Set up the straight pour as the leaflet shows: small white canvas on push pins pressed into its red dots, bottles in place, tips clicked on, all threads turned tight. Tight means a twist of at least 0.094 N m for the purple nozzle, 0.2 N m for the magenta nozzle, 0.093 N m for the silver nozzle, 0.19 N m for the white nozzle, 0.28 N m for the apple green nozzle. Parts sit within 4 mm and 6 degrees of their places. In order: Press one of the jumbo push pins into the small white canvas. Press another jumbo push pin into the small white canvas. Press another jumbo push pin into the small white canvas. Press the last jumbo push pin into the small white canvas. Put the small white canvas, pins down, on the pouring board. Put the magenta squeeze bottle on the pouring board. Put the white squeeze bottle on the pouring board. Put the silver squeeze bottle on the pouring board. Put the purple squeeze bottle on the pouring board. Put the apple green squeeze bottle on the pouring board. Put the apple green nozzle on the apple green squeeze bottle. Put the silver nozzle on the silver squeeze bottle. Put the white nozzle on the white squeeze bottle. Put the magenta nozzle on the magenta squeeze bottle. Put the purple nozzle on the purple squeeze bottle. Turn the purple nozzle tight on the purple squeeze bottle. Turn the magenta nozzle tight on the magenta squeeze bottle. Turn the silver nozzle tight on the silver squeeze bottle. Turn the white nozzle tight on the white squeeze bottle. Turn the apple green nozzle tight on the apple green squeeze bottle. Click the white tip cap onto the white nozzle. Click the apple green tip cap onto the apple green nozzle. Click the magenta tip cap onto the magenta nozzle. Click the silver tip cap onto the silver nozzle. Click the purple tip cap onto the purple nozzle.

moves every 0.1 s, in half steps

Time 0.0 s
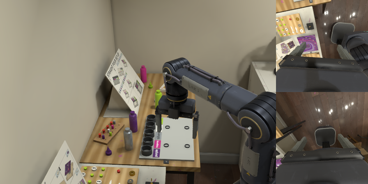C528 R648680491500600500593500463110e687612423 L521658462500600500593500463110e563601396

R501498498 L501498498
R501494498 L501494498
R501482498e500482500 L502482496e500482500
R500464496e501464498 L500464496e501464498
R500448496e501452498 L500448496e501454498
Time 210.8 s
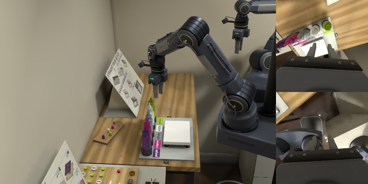C528 R624658637500600500555500584039e702601635 L514690587500600499555500583039e544592527

B498500504
B492501517
B485502535
L505498496 B477504551
B472504562
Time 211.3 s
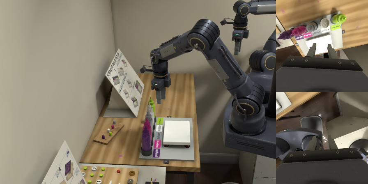C528 R621658631500600500545500589039e700601637 L517691569500600499546500589039e552592516

B470504567
B471503566
L499500502 B474503559
B480503546
B488502529
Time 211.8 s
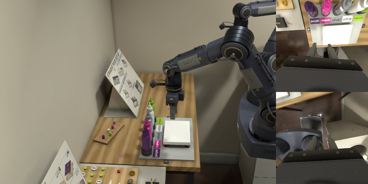C528 R617658618500600500526500596039e692601641 L528690537500600500527500596039e574592491

hold
hold
hold
hold
hold
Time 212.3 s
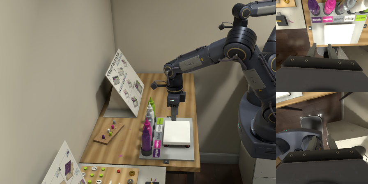C528 R616658618500600500525500597039e691601641 L528691536500600500526500597039e576592489

R496500486499494502500 L501492498500498500500
R485504472498488504500 L498484499500494500500
R471508448494476506500 L488478498500476500500
R459512428493466510513 L477480497500456500500
R448514411491458513500 L460490495500428500500
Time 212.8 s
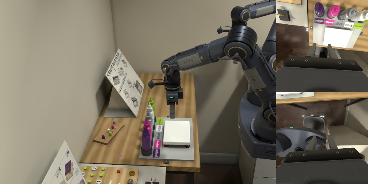C528 R610660607495600496507504600039e685597641 L524687536501600500504500600039e576592490

R443516402490456515500 L446502494500406500500
R440516400489454517500 L440510493499394502500
R439516402488456518500 L439510495499392502500
R436518403487456520500 L439510495499388502500
R436520403486458522500 L438510494499388502500
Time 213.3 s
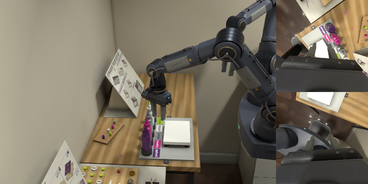C528 R596664585486598485471511595052e667586635 L510689535501600500428501569039e570595499

R432522405485460524500 L438512494499390502500
R432522410483464527500 L442512494501398503500e469528529
R430524411482466529500 L453516495501412503500
R428526414480470530500 L464520495499432502500
R425528419479476532500 L480520499499460502500
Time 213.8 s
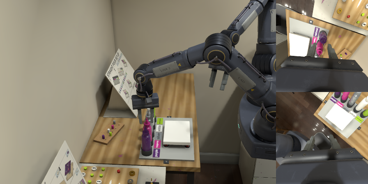C528 R576672559472588463438513578052e648580623 L496694533500600500401500489039e562602506

R421532422476480533500 L491516500499482502500
R419534427475488534500 L500508500
R416536437475496534500 L501502498500500500500
R413540442473504533500
R410542448471512532500
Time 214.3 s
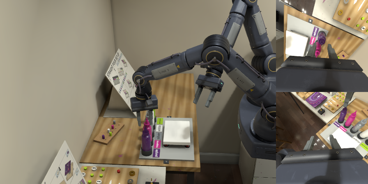C528 R554682542452568444431510571052e619584617 L495696533500600500401500485039e561603508

R404542454471524530500e343588514
R406544459475532525500e362590483
R404550467480544521500 L504498500
R405554474485552515500
R406558484493560510500
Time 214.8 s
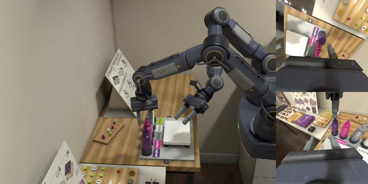C528 R530695533424548456457513589052e586604609 L495696533500600500401500485039e561603508

R408560490503564504500e447562379
R413562497510566498500
R420560501516564495500
R433552503517552493500
R444542504515540492500
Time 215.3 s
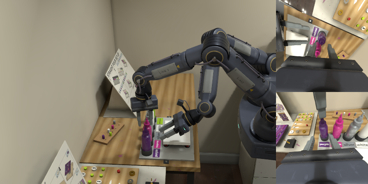C528 R509710531415552504506503600052e578620580 L495696533500600500401500485039e561603508

R460528506509524496500
R475516505
R489506503500502500500
hold
hold
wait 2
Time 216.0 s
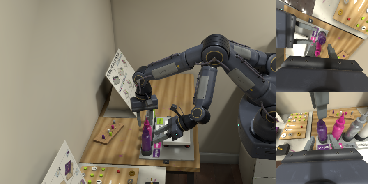C528 R504713532416553512514500599052e576626575 L495696533500600500401500485039e561603508

R503498504
R502498505
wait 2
R504498502
hold
R501498503 L502502501
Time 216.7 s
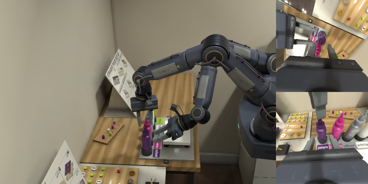C528 R504713532416553512514500599052e576626575 L495696533500600500401500485039e561603508

R495502502 L504512502
R485508503 L504524502
R476516503 L504536502502498501500
R469520504 L502542501
R468520505 L502540501
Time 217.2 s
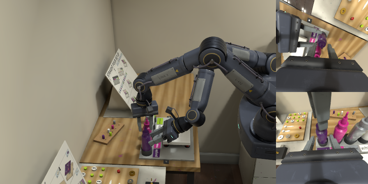C528 R498717533416553512514500599052e574629575 L495704533500600500401500484039e559605508

R469518506 L502532501
R477512506 L504520502
R489506503500500500500 L504508502
R496500503 L504502502
hold
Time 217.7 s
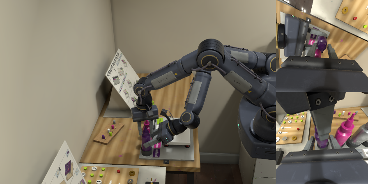C528 R494720534416553512514500599052e573634575 L495708533500600500401500484039e557608509

R502498501
R504498502500500500460 L502498501500500500461
R504500502500500500460
R502498501500500500460
hold
R502498501500500500460
R504498502500500500490
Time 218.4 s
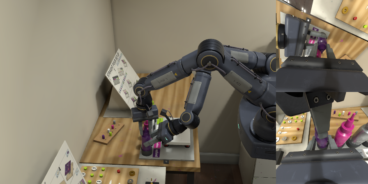C528 R494720534416553512514500599040e573634575 L495708533500600500401500484028e557608509

R504498502499500502490
R504498502499500502490
hold
hold
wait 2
L502498501500518500500
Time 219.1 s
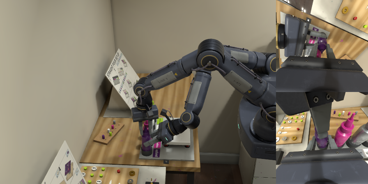C528 R494720534416553512514500599040e573634575 L495708533500600500401500485028e557608509

L502498501500538500500
L502498501500568500500
R502498501500500500500 L502498501500590500500
L502498501500602500500
L504498502500606500500e487516468
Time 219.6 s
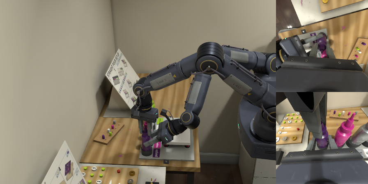C528 R494720534416553512514500599040e573634575 L495708533500600500415500552028e556609505

L504498502500608500500
L504498502500610500500
L504498502500608500500
L504498502500608500500
L504498502500608500500
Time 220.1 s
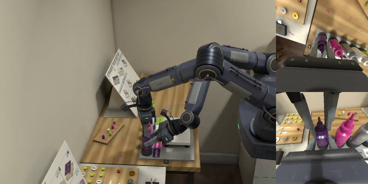C528 R494720534416553512514500599040e573634575 L495708533500600500495500600028e554612498

L504498500501610498500
L504498500501608498500
L504498502500606500500
L504498502500606500500e491522475
L504498500500610500500
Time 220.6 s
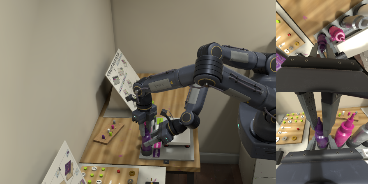C528 R494720534416553512514499599040e573634575 L495708534500600500579500562028e552616492

L503498499501608498500
L503498499501610498500
L503498499500610500500
L503498499500608500500
L503498499500608500500
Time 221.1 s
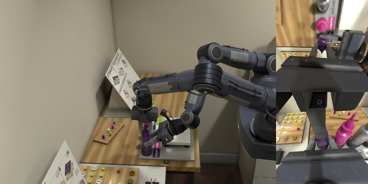C528 R494720533416553512514499599040e573634575 L495709534500600500598500479028e551620487

L503498499500608500500
L503498499500610500500e490524481
L503498499500610500500
L501498498500608500500
L502500501500604500500
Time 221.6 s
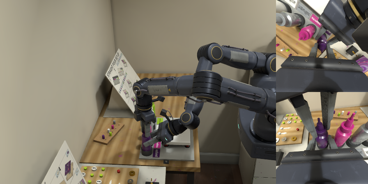C528 R494720534416553513515500599039e573634574 L495709533500600500532500405028e549624483

L504498502500584500500
L504498502498558499500
L504498502498532499500
L502498501
hold
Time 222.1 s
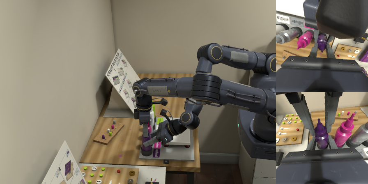C528 R493720534416553513516500599039e573634574 L495709533500600500499500400028e549626482

hold
R504498500500496500513 L502498501500504500511
hold
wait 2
L504498502
hold
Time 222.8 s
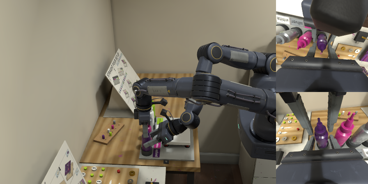C528 R494720534416553512514500599052e573634575 L495709533500600500497500400039e549626482

R504498500 L504496502499490502500
R509494500 L504490502499472502500
R514490499 L504482502500444500500e504490505
R522486498 L502472501500414500500e507484508
R526484498 L502468501500394500500e510476512
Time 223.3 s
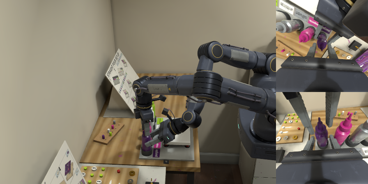C528 R496718533416553512514500599052e573632575 L495706533500600500534500406039e550624483

R528482499 L504466502500388500500e512470516
R528482499 L502466501500386500500e512472516
R529484497 L502466501500386500500e511474517
R527482501 L502468505498384499500e511476522
R523484508 L504474514498384499500e508478527
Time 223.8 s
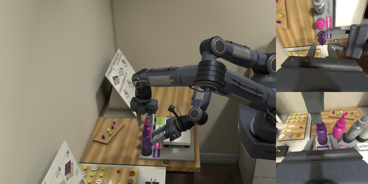C528 R503714533416553512514500599052e576627575 L495698534501600500598500479039e553616487

R518490521 L507482526497386501500e505482532
R512494533 L506490535499384502500
R508498540 L508496540500386500500
R507498542e497492532 L507498542500384500500
R507498542 L507498542500384500500
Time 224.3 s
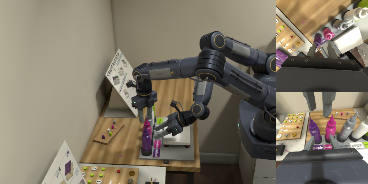C528 R505713540416553512514500599052e576623581 L496695542500600500569500572039e554612496

R505498541 L508498540500386500500
R501500537 L508500536500386500500
R497506530 L507508529500382500500
R489510521 L504518518500382500500
R482510513 L502526508500384500500e499502524
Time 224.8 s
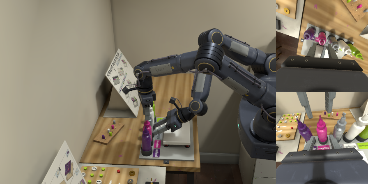C528 R504714549416553512514500599052e575622586 L497697550500600500474500597039e556610507

R477514506 L504530502500386500500e498504521
R475516505 L503530499500386500500e499504524
R477516506 L502530501499384502500e500504530
R478512507 L502528501499388502500
R482510504 L504524502500404500500
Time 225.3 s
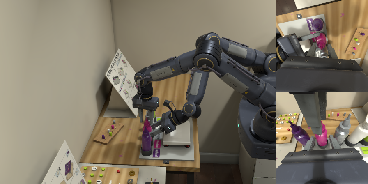C528 R498718550416553512514500599052e573627586 L497705550500600500408500539039e556610513

R487506502 L503518499500430500500
R493502501500500500460 L503508499500460500461
R500502500500500500460 L502502501
R502500501500500500460
R502498501500500500460 L502500501499500502500
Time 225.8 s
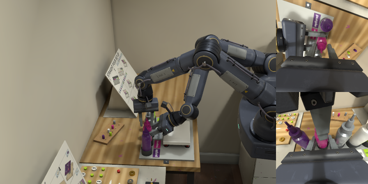C528 R496720550416553512514500599040e572628586 L497708550500600501400500496039e556610516

R502498501500500500490
R502498501499500502490
R502498501499500502490
hold
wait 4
L502498501500518500500
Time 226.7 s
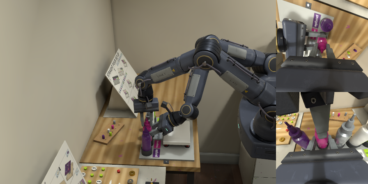C528 R496720550416553512514500599039e572628586 L497708550500600500400500496028e556610516

L502498501500538500500
R502498501500500500500 L502498501500566500500
L502498501500590500500
L502498501502604501500
L502498501502608501500
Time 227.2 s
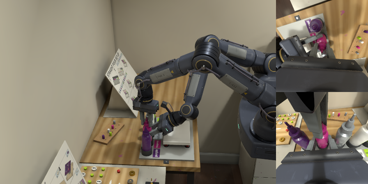C528 R496720550416553512514500599039e572628586 L497708550500600500416500554028e555612512

L502498501502608501500
L502498501500608500500e488516471
L502498501501608503500
L502500501502610501500
L502500501502608501500
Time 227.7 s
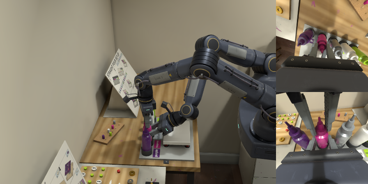C528 R496720550416553512514500599039e572628586 L497708550501600500496500600028e552615506

L502498501500608500500
L504498502500610500500
L504498502502610501500
L502498501502610501500e487522477
L503498499500608500500
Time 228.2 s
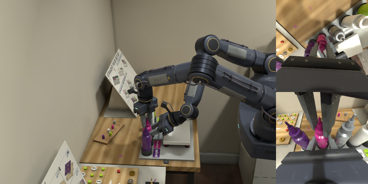C528 R496720550416553512514500599039e572628586 L497708550501600500574500567028e549619501

L502498501500608500500
L502498501500606500500
L502498501502608501500
L503498499502608501500
L502498501502610501500e491522484
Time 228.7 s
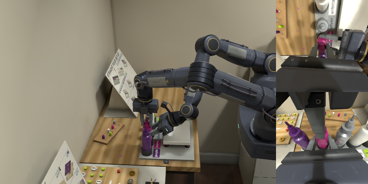C528 R496720550416553512514499599039e572628586 L497709550501600500595499468028e547623497

L502498501500608500500
L502498501500608500500
L502498501502608501500
L502498501502606501500
L502498501502604501500e492520485
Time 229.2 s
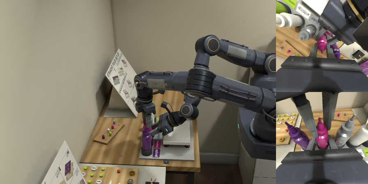C528 R496720550416553513515500599039e572628585 L497709550501600499530499405028e546627494

L502498501502584501500
L504498500500560500500
L504498500500532500500
R502498501 L504498500
hold
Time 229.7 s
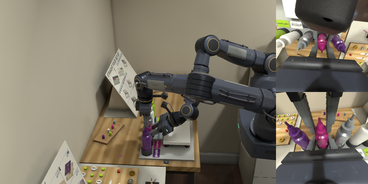C528 R496720550416553513515500599039e572628585 L497709550500600500487500401028e545629491

hold
R502498501500496500513 L504498500499504502511
hold
L504498500500502500500
hold
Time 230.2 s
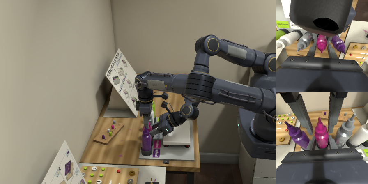C528 R496720550416553512514500599048e572628585 L497709550500600500486500401039e545629491

hold
hold
R504496500 L503496504500492500500
R509494500 L501490503500474500500
R513492500 L502482501500448500500
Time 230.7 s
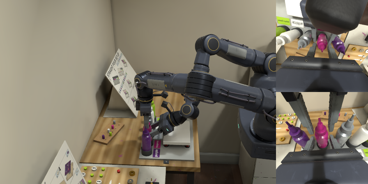C528 R496719550416553512514500599052e572628586 L497708550500600500498500400039e545629492

R519488499 L503476499497422501500
R524484497 L504472502498404499500e510480512
R526482498 L504468502500396500500e510478512
R526484498 L502468501500392500500e510478510
R526484498 L502468501500394500500e510476515
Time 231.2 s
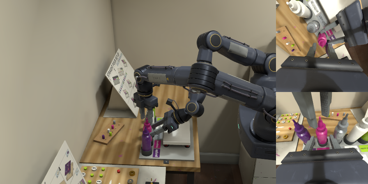C528 R502716549416553512513500599052e574624586 L497701550500600500575500434039e548622494

R525484500 L503470504500392500500e511476517
R525484504 L503472506498392499500e510480519
R521488511 L506478514498392499500
R516492522 L507488524500396500500
R512498533 L507494533499392502500
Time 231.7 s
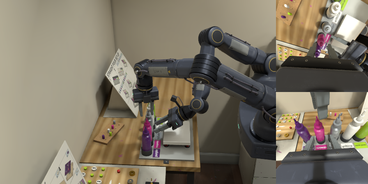C528 R507713552416553512513500599052e576620588 L497696553500600500597499523039e551617499

R509498539 L510496537499394502500
R509498539 L511496540500394500500
R509498539 L509496539500394500500
R507498538 L508498536500394500500e502502539
R505500534 L509500534500394500500e502502535
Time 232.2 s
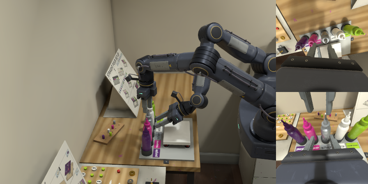C528 R508713561416553512514500599052e577617594 L499695562500600500547500588039e553614510

R501502528 L508506527500392500500
R493506521 L506514519500392500500
R486510513 L502522508500394500500
R480512508 L501526503500394500500
R478514504 L502528501500394500500
